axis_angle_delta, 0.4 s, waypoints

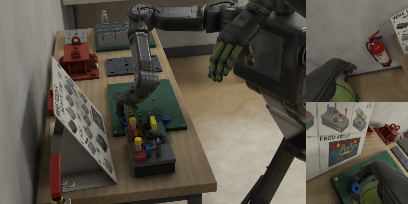R 436 -295 893, 0 0 -100, 10 -99 0, 17, tips 16 31 123, 24 61 124, 6 64 125, -10 40 63, -21 40 57. L 403 211 1278, 0 0 -100, -100 0 0, 96, tips 15 12 123, 21 -106 124, 4 -106 125, -13 -107 122, -28 -104 102. Base. Camera 1109 1028 1766, -45 -76 -47, -85 53 -4

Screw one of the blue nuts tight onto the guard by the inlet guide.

right position: 0.1 0.4 5.2; rotation: 0.01 0.00 1.00 6.2; gripper: 0.2; thumb: 0.1 1.7 -0.6; index: -0.2 -0.9 -0.2; middle: 0.0 -0.9 -0.3; ring: 0.0 0.0 -0.4; little: 0.0 0.1 -0.4
left position: 0.0 0.0 0.0
base: 0.0 0.0 0.0
